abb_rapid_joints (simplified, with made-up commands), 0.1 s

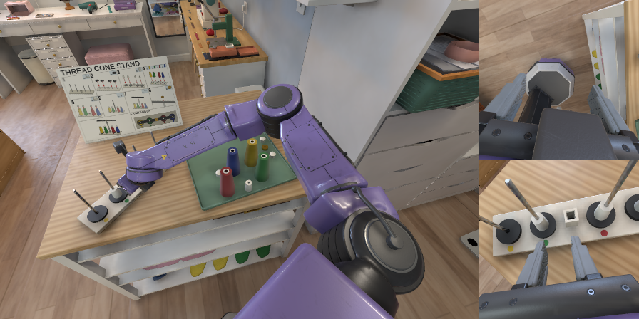R joints 100 31 64 96 46 53 51, 625 -68 95, 59 19 -78, 31 -95 0, 36. L joints 136 67 55 119 74 109 -134, 427 278 228, 0 0 -100, 56 -83 0, 94. Torso joints 686. Base. Camera 109 -53 641, 50 -45 -74, -67 -74 0
T_ROB_R: MoveAbsJ [100.1,30.9,64.5,96.3,45.7,53.4,51.1], v10, fine, tool0;
T_ROB_R: g_MoveTo 36.2;
T_ROB_L: MoveAbsJ [136.5,66.6,55.0,118.9,73.8,108.9,-133.8], v10, fine, tool0;
T_ROB_L: g_MoveTo 94.0;
Set_torso [686.0];
Set_base [0.0,0.0,0.0];

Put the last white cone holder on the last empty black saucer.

T_ROB_R: MoveAbsJ [104.8,43.8,61.6,109.7,43.8,54.3,50.2], v600, fine, tool0;
T_ROB_L: MoveAbsJ [136.5,66.6,55.0,119.0,73.8,108.9,-133.8], v10, fine, tool0;
Set_base [-0.1,0.0,0.0];
